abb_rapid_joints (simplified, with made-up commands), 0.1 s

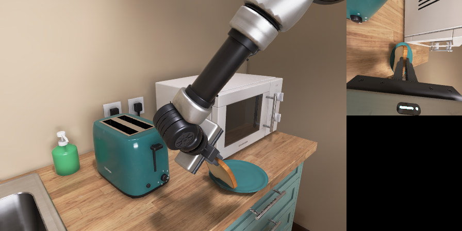R joints -19 43 12 101 -62 71 71, 520 37 109, 20 -74 -64, -12 -67 73, 8. Torso joints 281. Camera 153 505 443, 73 -61 -32, -65 -76 -3
MoveAbsJ [-19.3,42.9,11.9,101.5,-61.6,71.0,71.5], v10, fine, tool0;
g_MoveTo 8.3;
Set_torso [281.1];

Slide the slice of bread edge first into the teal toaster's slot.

MoveAbsJ [-14.5,34.0,15.3,105.2,-56.9,64.3,67.8], v400, fine, tool0;
g_MoveTo 8.8;
